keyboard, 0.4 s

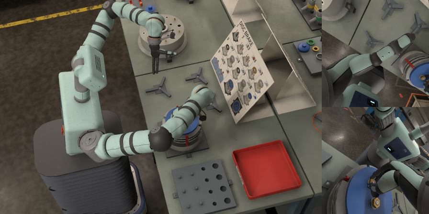R -23 1517 1026, 1 100 0, -100 1 3, 10, tips 14 28 104, 18 50 105, 3 51 105. L -121 1433 1276, 0 41 -91, 19 -89 -41, 71, tips 101 -4 42, 19 -89 104, 4 -85 108. Base. Camera 2545, -6 80 59, 100 7 0

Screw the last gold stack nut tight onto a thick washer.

R> a2 f1 e38 x10
